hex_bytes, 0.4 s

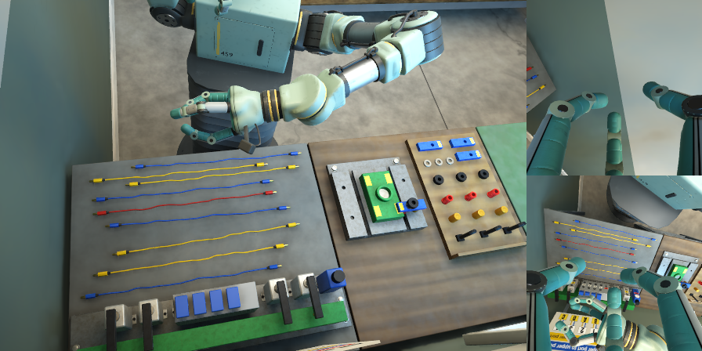R -20 517 604, 0 100 0, 99 0 -13, 38, tips 0 -47 147, 15 9 146, -15 9 146. L -64 630 410, -96 26 -9, -21 -90 -38, 39, tips 0 47 147, 15 -9 147, -15 -9 147. Base. Camera 1134, 12 90 43, 99 -13 0

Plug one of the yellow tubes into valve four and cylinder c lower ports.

800800800800800800BBF80080080080080080080080080084480C82A7CB836792BBC800800800800800800800800800800800800
